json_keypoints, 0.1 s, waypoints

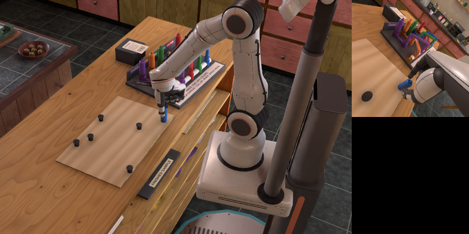R 404 -227 73, -1 0 -100, 0 -100 0, 22, tips 21 36 176, 22 97 178, 9 61 105, -14 57 94, -30 56 85. Base. Camera 84 1125 1234, 15 -74 -65, -97 -23 5
{"arm": {"points": [404.6, -227.2, 193.4, 404.0, -205.9, 73.4, 404.1, -247.8, 73.3], "thumb": [20.9, 35.9, 176.3], "index": [21.6, 96.8, 178.2], "middle": [9.2, 61.4, 105.1], "ring": [-14.0, 56.7, 93.7], "little": [-30.1, 55.6, 84.6]}, "base": [0.0, 0.0, 0.000]}

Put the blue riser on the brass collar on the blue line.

{"arm": {"points": [404.2, -227.2, 188.9, 403.9, -206.4, 68.9, 404.0, -247.7, 68.9], "thumb": [21.0, 36.4, 176.2], "index": [22.2, 96.4, 178.2], "middle": [9.1, 61.6, 105.4], "ring": [-14.1, 56.7, 93.6], "little": [-30.5, 55.8, 83.9]}, "base": [0.1, 0.3, 0.000]}
